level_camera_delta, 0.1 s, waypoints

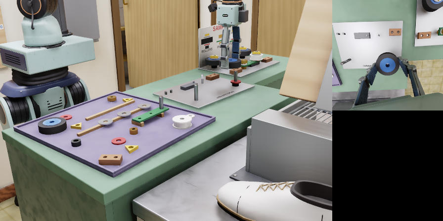R 202 317 1265, -1 100 0, 55 0 84, 71. Base. Camera 417, -1 36 93, 100 4 0

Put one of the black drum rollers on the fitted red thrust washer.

R515504505500503498491 B500500500
